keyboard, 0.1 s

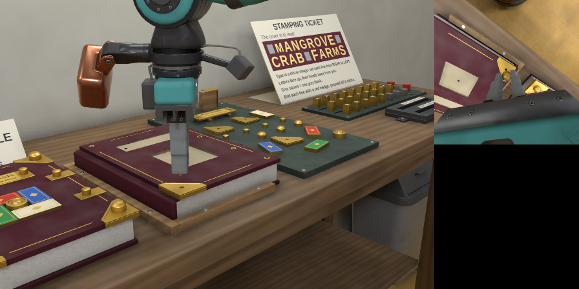R -52 239 625, 0 100 0, -1 0 -100, 18. Base. Camera 315, 0 32 95, 100 1 0

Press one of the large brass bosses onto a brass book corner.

> x18
